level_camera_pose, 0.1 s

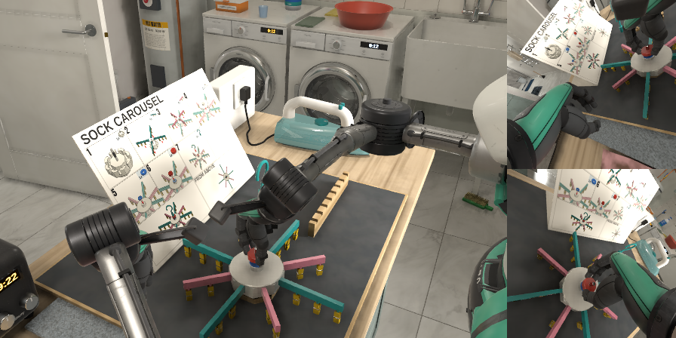R 2 554 625, 4 100 -2, -41 4 91, 22, tips 15 26 124, 24 62 125, 6 65 125, -10 43 56, -22 41 51. L -169 516 499, 0 100 0, 18 0 -98, 24, tips 15 -27 124, 23 -67 125, 6 -66 126, -10 -40 66, -22 -39 60. Base. Camera 648, 0 52 86, 100 0 0
R501638406504600498459504591022t500500500i500500500m500500500r500500500l500500500 L458629375500600500518500402024t500500500i500500500m500500500r500500500l500500500 B500500500

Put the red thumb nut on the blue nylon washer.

R501638407503600497493504600021t500499500i500501500m500501500
